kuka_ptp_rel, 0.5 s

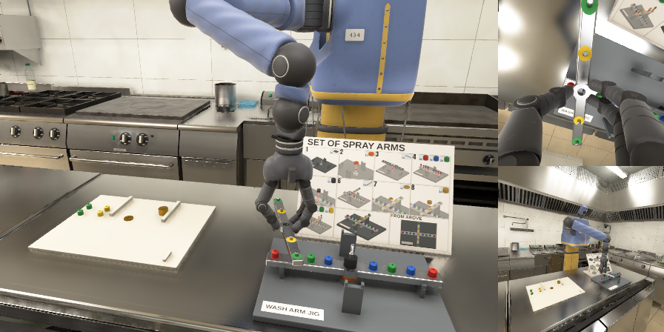R joints 93 35 -111 89 -71 2 38, 829 -237 143, 0 0 -100, -27 96 0, 23, tips 0 -24 176, 15 22 178, -15 21 178. Torso joints 900. Base. Camera 1562 -193 565, -92 -17 -36, -18 98 0

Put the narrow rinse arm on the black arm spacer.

PTP_REL {A1 2.33, A2 -10.20, A3 -2.20, A4 -4.15, A5 1.29, A6 3.66, A7 21.26}
GRIP(8.7)
SET_torso({t1 -1.2})
